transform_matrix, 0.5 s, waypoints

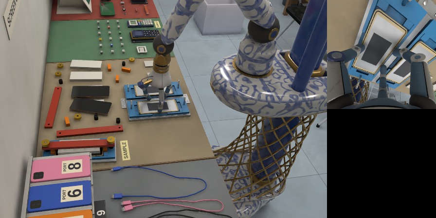R 443 30 33, 3 1 -100, 1 -100 -1, 65, tips 0 -51 146, 27 22 146, -27 22 145. Base. Camera 670 1032 892, -19 -73 -66, -98 19 7
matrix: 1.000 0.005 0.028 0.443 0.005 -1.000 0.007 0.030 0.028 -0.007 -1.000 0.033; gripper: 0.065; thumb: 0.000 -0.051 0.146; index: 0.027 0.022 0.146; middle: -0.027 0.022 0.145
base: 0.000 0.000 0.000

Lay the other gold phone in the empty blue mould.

matrix: 1.000 0.006 0.029 0.443 0.006 -1.000 0.007 0.029 0.029 -0.007 -1.000 0.034; gripper: 0.097; thumb: 0.000 -0.054 0.146; index: 0.047 0.028 0.146; middle: -0.053 0.029 0.146
